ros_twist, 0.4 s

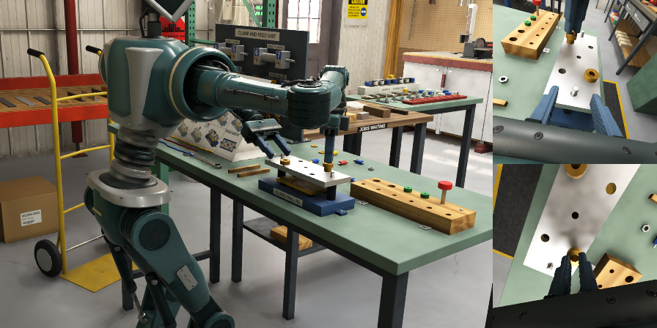R 348 -360 126, 0 0 -100, 77 64 0, 13. L 320 -186 102, -1 -88 -48, -100 1 0, 50. Base. Camera -657 -1355 506, 57 77 -28, 81 -59 3

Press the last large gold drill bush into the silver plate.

right_twist: {linear: {x: 0.001, y: 0.000, z: -0.029}, angular: {x: 0.00, y: 0.00, z: 0.00}}
right_gripper: {position: 0.013}
left_twist: {linear: {x: 0.000, y: 0.000, z: 0.000}, angular: {x: 0.00, y: 0.00, z: 0.00}}
left_gripper: {position: 0.050}
cmd_vel: {linear: {x: 0.000, y: 0.000}, angular: {z: 0.000}}
